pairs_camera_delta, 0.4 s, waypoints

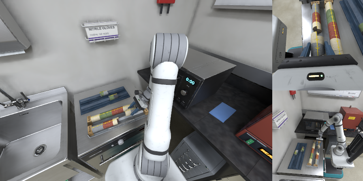R -36 147 697, -67 70 25, -39 -62 67, 47. Base. Camera 673, 0 -74 -67

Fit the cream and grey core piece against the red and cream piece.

position x=-27 y=+24 z=+1 rotation rx=+0.0 ry=+0.0 rz=+0.1 grip=-10 | base forward=+0 left=+0 turn_left=+0.0
